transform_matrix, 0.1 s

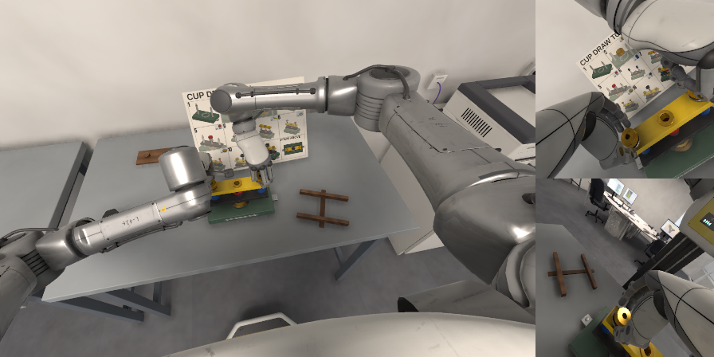R 553 -79 995, 0 0 -100, -97 -24 0, 36, tips 14 24 134, 26 77 135, 7 77 135, -11 43 71. L 555 77 995, 0 0 -100, -100 1 0, 36, tips 14 -25 134, 25 -76 136, 7 -76 135, -11 -43 71. Base. Camera 130 -14 1553, 59 -12 -80, -20 -98 0
right matrix: 0.242 -0.970 -0.003 0.553 -0.970 -0.242 -0.004 -0.079 0.003 0.004 -1.000 0.995; gripper: 0.036; thumb: 0.014 0.024 0.134; index: 0.026 0.077 0.135; middle: 0.007 0.077 0.135; ring: -0.011 0.043 0.071
left matrix: -0.006 -1.000 -0.002 0.555 -1.000 0.006 0.003 0.077 -0.003 0.002 -1.000 0.995; gripper: 0.036; thumb: 0.014 -0.025 0.134; index: 0.025 -0.076 0.136; middle: 0.007 -0.076 0.135; ring: -0.011 -0.043 0.071
base: 0.000 0.000 0.000

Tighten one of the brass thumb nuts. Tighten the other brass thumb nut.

right matrix: 0.242 -0.970 -0.003 0.553 -0.970 -0.242 -0.005 -0.079 0.004 0.004 -1.000 0.995; gripper: 0.030; thumb: 0.015 0.028 0.134; index: 0.025 0.073 0.135; middle: 0.007 0.073 0.135
left matrix: -0.006 -1.000 -0.001 0.554 -1.000 0.006 0.004 0.077 -0.004 0.001 -1.000 0.995; gripper: 0.029; thumb: 0.015 -0.029 0.134; index: 0.025 -0.071 0.136; middle: 0.007 -0.073 0.136; ring: -0.011 -0.043 0.072
